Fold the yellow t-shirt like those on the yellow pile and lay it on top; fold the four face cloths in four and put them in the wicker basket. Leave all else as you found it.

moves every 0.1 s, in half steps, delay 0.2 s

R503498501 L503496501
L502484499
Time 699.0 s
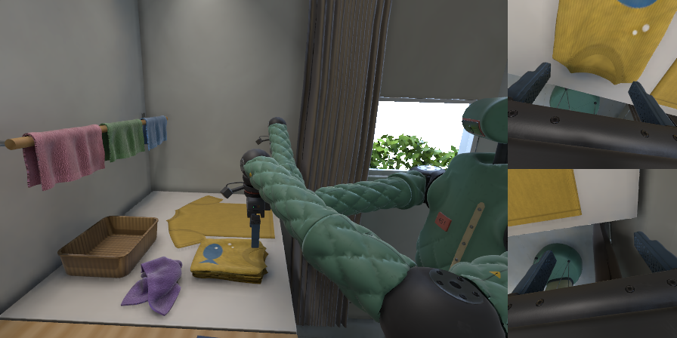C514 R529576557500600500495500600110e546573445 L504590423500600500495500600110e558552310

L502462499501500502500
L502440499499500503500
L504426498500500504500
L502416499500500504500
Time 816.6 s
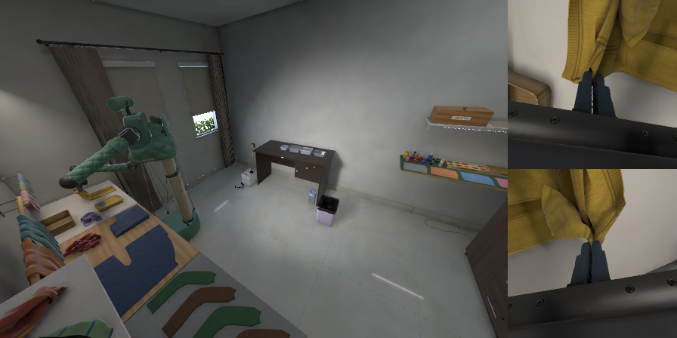C528 R000739636487594469444467424002e105719726 L026737614473594478556533576004e126657537

L502496501
hold
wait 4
R518490521495500504500 L520490522495500504500
R534482542490500506500 L538482543492500507500
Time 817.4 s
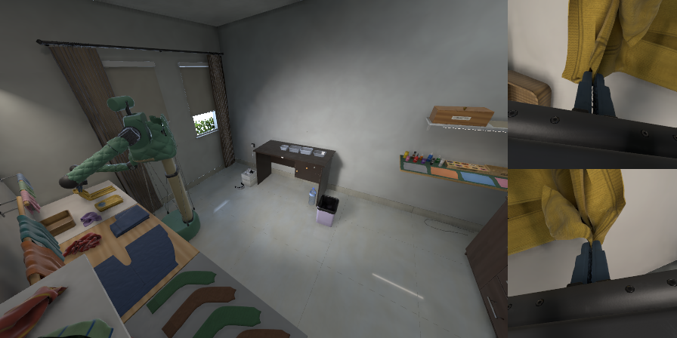C528 R000739636487594469444467424002e105719726 L026737614473594478556533576004e126657537

R544482556488500509500e550524546 L549480561489500508500
R546484557488500509500e552522542 L549484561489500508500
R545492554489500508500 L548494558489500508500
R544498554489500508500 L545500554488500509500
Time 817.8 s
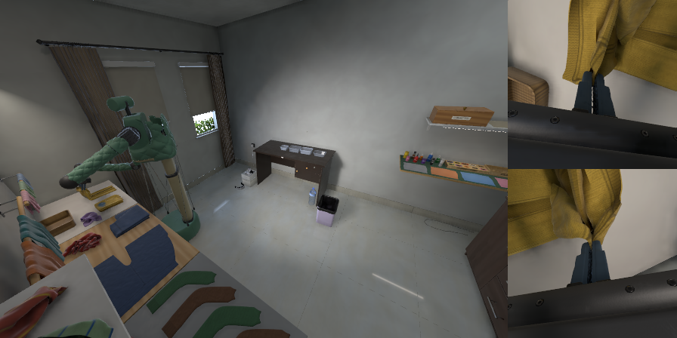C528 R005736644483591463446460426002e116724735 L033734623469591473555540574004e124658540

R541504550489500508500 L544504554489500508500e480516537
R540508547489500508500 L545506552489500508500e479516539
R540510547489500508500 L543512551489500508500e482520541
R540512547489500508500 L543516551489500508500e485526544
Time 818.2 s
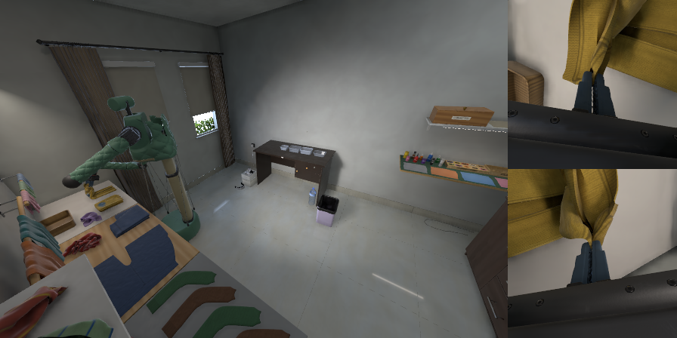C528 R013736654478588457448452430002e125728744 L041734633464587467552548571004e122661544

R540516544489500508500 L540518547489500508500e485524544
R537522541491500509500 L538522543489500508500e488526543
R533526536491500509500 L535528540489500508500e489526544
R530526532489500508500 L533530536491500509500e490526543
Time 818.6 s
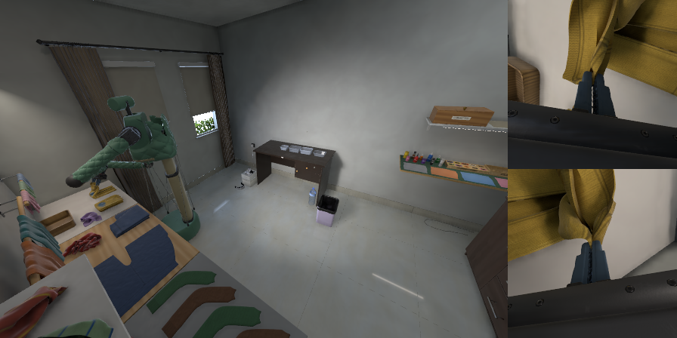C528 R021740665473582449451443434002e142731756 L050738645459582460549557566004e118666554

R528528529489500508500 L528530531491500509500
R524530527491500509500e545504518 L526532528492500507500
R522530523492500507500e541500513 L523532524490500506500
R521532520492500507500e534500512 L521534520490500506500
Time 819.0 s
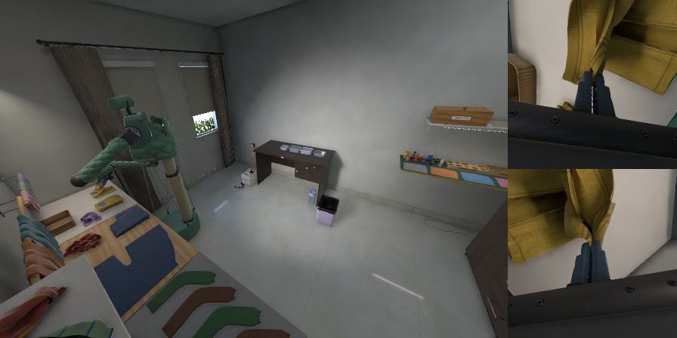C528 R027746672469576444454436439002e154731763 L056745652455576454546564562004e117672562

R515532518492500507500e528500511 L517534519492500507500
R513530514493500505500e521500507 L516532516494500506500
R510528510e511500504 L512532511
R510526508499500502500e506500501 L509528509
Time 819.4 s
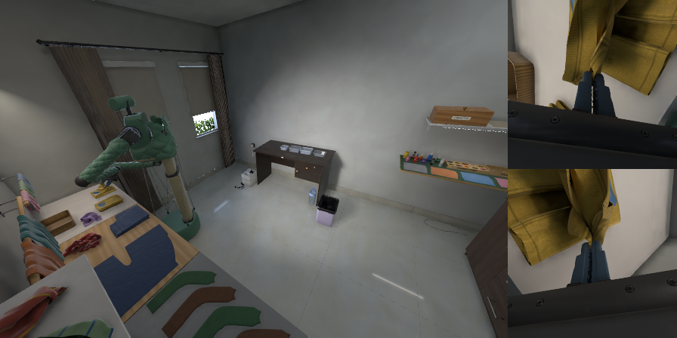C528 R030753676465571439457430443002e162731766 L060752657452571449543570557004e117676569

R509526505e503500499 L509528505
R507524504e499500497 L507526504
R504522500 L506524501
R503518499 L503520499
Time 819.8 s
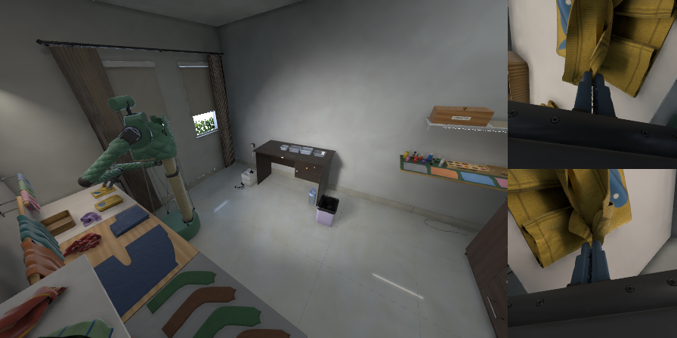C528 R032759678465570438458429443002e165731766 L061759659451571449542570557004e118679572

R503510499 L501512498
hold
hold
hold
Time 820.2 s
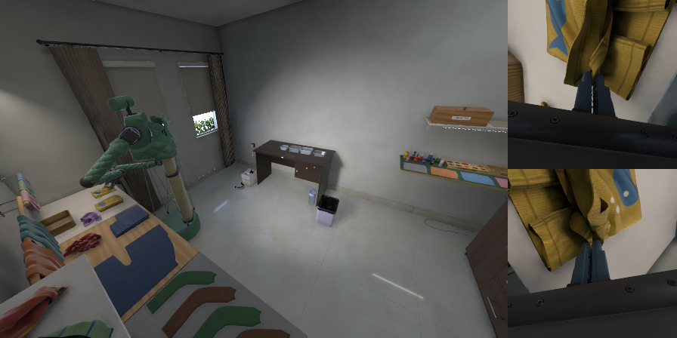C528 R032763678465570438458429443002e165731767 L061763659451571449542571557004e118681573

hold
hold
R501496498
L501498498
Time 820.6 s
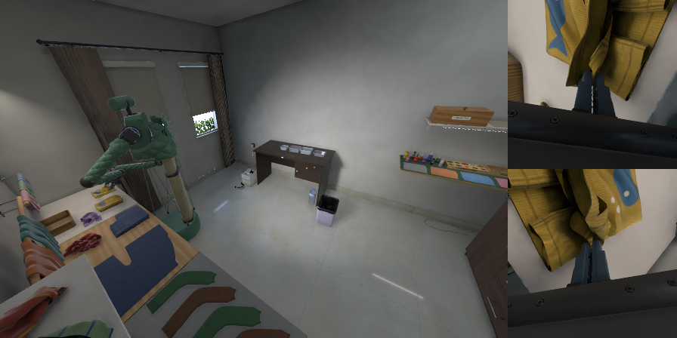C528 R032763678465570438458429443002e165731767 L061763659451571449542570557004e119681573

hold
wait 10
R502496496500500500510 L501494498499500502510
R500494496500500500522 L500492496499500502520
R498490492 L498490492500500500500
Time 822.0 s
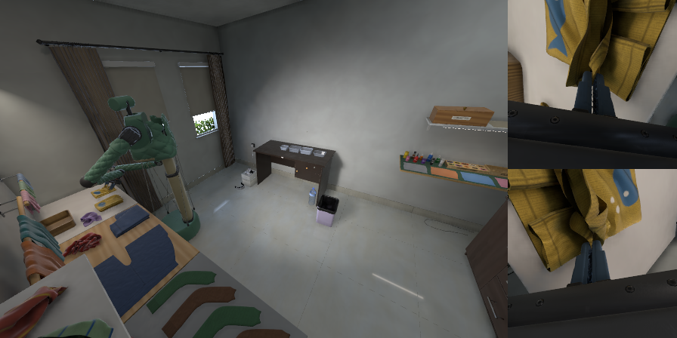C528 R032763678465570438458429443002e165731766 L061763659451570449542571557004e118681573

R496486491 L496488491
hold
L503494499
R508496507504500497500 L510496508504500497500
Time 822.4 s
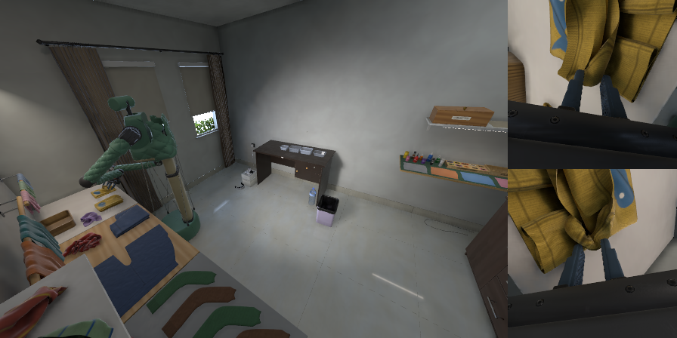C528 R031761676465570438458429443024e164731766 L060761658451571449542571557024e118680572

R515496515506500497500 L515496518506500497500
R519496519507500495500e496498507 L520496522508500493500
R522498521508500493500e496498507 L522498526511500492500
R520496522511500492500e492498507 L522498523512500491500
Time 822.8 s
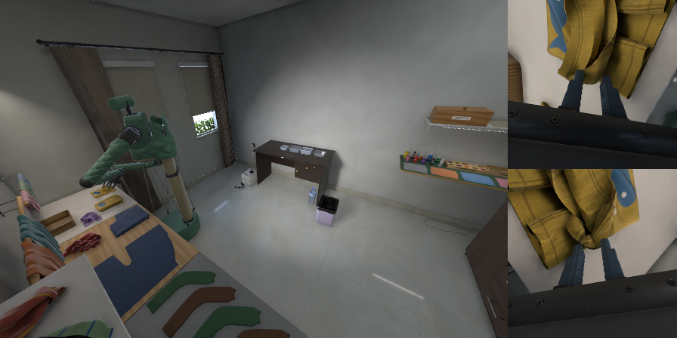C528 R033761679466573441456432441024e164731767 L062761661453574451544567559024e119681572

R520496522512500491503 L520496522512500491503
R519496519512500491500 L515494518515500490500
R516496516515500490500 L513494514515500490504e506500489
R516492513515500490500 L510490510516500488500
